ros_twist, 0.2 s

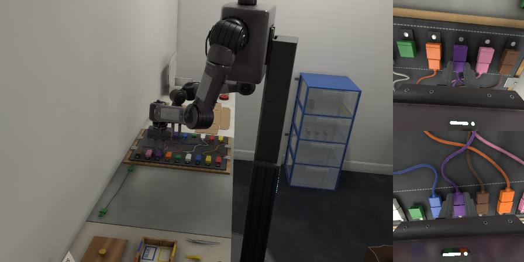R 383 -203 36, 0 1 -100, 98 18 0, 21. L 393 3 37, 1 -2 -100, 98 18 0, 21. Base. Camera -166 1432 852, 24 -88 -42, -96 -28 6

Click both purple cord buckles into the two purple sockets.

right_twist: {linear: {x: 0.009, y: -0.040, z: 0.000}, angular: {x: 0.00, y: 0.00, z: 0.00}}
right_gripper: {position: 0.000}
left_twist: {linear: {x: -0.008, y: 0.045, z: -0.001}, angular: {x: -0.01, y: 0.01, z: -0.01}}
left_gripper: {position: 0.000}
cmd_vel: {linear: {x: 0.000, y: 0.000}, angular: {z: 0.00}}
